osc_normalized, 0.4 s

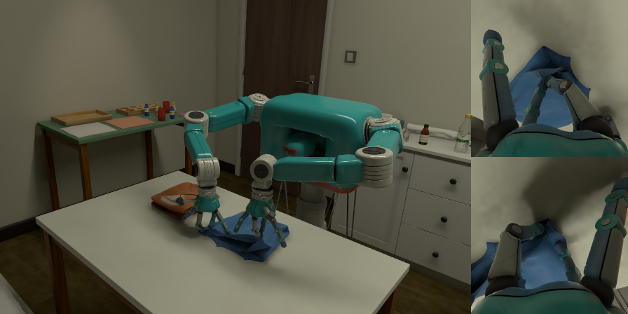R 519 -92 13, -1 -1 -100, -98 -20 2, 27, tips 0 -20 123, 94 0 111, 0 20 123, -90 0 114. L 510 121 67, 7 2 -100, 98 19 7, 0, tips 0 -1 123, 82 0 119, 0 -9 127, -76 0 122. Base. Camera 1285 717 655, -70 -63 -33, -68 74 3

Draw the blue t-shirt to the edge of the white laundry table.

[-0.019, -0.004, -0.001, 0.001, -0.002, -0.007, 0.73, 0.000, 0.043, -0.003, 0.000, 0.000, 0.000, 0.000, -0.029, -0.004, -0.013, 0.000, -0.009, 0.000, 0.000, 0.000, 0.000, 0.000, 0.000, 1.00, 0.000, 0.000, 0.000, 0.000, 0.000, 0.000, 0.000, 0.000, 0.000, 0.000, 0.000, 0.000, 0.000, 0.000, 0.000]
